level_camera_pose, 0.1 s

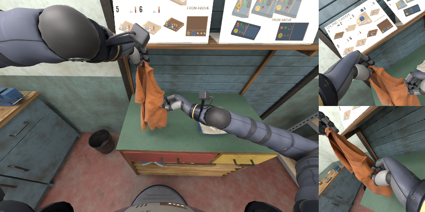R 6 343 316, -92 38 0, -1 -2 100, 0, tips 14 53 119, 24 56 126, 4 58 127, -12 50 122, -28 52 110. L -55 176 356, 25 89 37, -18 42 -89, 0, tips 16 -52 119, 24 -58 126, 4 -57 125, -12 -51 122, -28 -53 109. Base. Head 0 47. Camera 1433, 0 73 68, 100 0 0
R501586329408538500499498600000t500500500i500500500m500500500r500500500l500500500 L486544339525589537482542411000t500500500i500500500m500500500r500500500l500500500 B500500500 E500500

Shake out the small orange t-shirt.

R505583329411546504502495600000t506522486i495478490m501486493l500501500 L485544339526589537484542411000t504477485i495524489m501511495r500499500
